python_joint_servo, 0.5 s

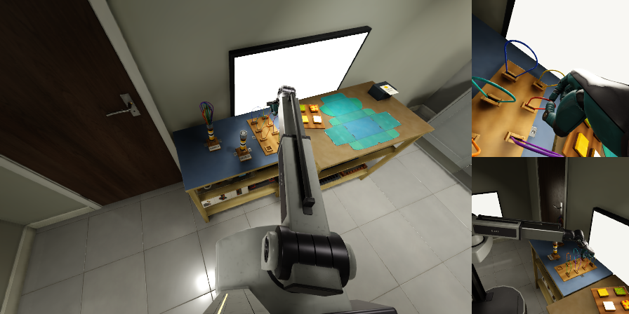R joints 11 82 237 7 -54 -23, 829 -128 117, -13 -8 -99, 98 12 -14, 0, tips 18 40 104, 19 55 103, 7 33 79, -8 30 71, -18 31 63. Torso joints 705. Base. Camera 25 165 892, 55 -4 -84, -8 -100 0
arm.servo_j([0.199, 1.439, 0.237, 0.128, -0.940, -0.395])
arm.gripper.move(0.000)
arm.move_thumb(0.018, 0.040, 0.104)
arm.move_index(0.019, 0.055, 0.103)
arm.move_middle(0.007, 0.033, 0.079)
arm.move_ring(-0.008, 0.030, 0.071)
arm.move_little(-0.018, 0.031, 0.063)
torso.move(0.705)
base.move(0.000, 0.000, 0.000)

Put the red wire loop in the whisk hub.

arm.servo_j([0.199, 1.523, 0.229, 0.123, -1.014, -0.385])
arm.move_thumb(0.017, 0.042, 0.103)
arm.move_index(0.019, 0.054, 0.102)
arm.move_middle(0.007, 0.033, 0.078)
arm.move_ring(-0.008, 0.030, 0.070)
arm.move_little(-0.017, 0.032, 0.064)
